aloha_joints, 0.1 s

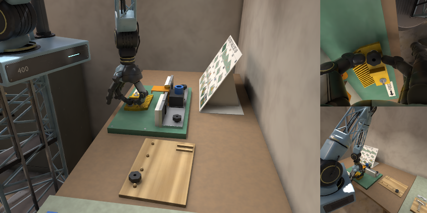R joints -23 42 29 142 -91 19 -46, 310 298 53, 0 0 -100, -100 -4 0, 35, tips 0 -31 158, 30 96 176, 0 28 160, -30 100 174. Torso joints 582. Base. Camera 943 -490 518, -47 77 -44, 86 52 -1
[-0.400, 0.739, 0.505, 2.471, -1.589, 0.329, -0.808, 0.23, 0.000, -0.031, 0.158, 0.030, 0.096, 0.176, 0.000, 0.028, 0.160, -0.030, 0.100, 0.174, 0.582, 0.000, 0.000, 0.000]

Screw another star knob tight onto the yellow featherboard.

[-0.400, 0.739, 0.505, 2.471, -1.589, 0.329, -0.808, 0.25, 0.000, -0.033, 0.158, 0.030, 0.106, 0.171, 0.000, 0.030, 0.160, -0.030, 0.108, 0.169, 0.582, 0.000, 0.000, 0.000]
